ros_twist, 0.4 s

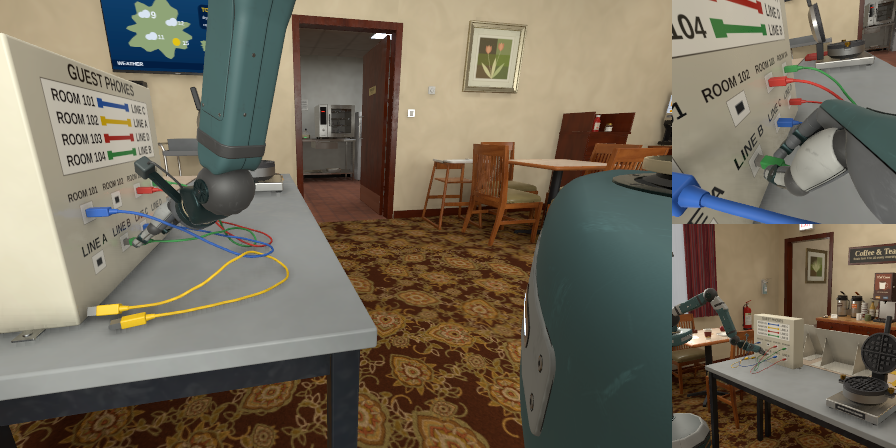R 728 12 846, 61 50 -62, 69 -72 9, 3, tips 17 33 124, 16 57 125, 6 45 63. Base. Camera 153 235 1023, 56 -78 -28, -81 -59 0

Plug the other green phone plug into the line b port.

twist: {linear: {x: 0.007, y: -0.001, z: 0.000}, angular: {x: 0.28, y: 0.02, z: -0.13}}
gripper: {position: 0.000}
thumb: {thumb_x: -0.001, thumb_y: 0.009, thumb_z: -0.002}
index: {index_x: 0.003, index_y: -0.010, index_z: -0.005}
middle: {middle_x: 0.000, middle_y: 0.000, middle_z: 0.000}
cmd_vel: {linear: {x: 0.000, y: 0.000}, angular: {z: 0.000}}
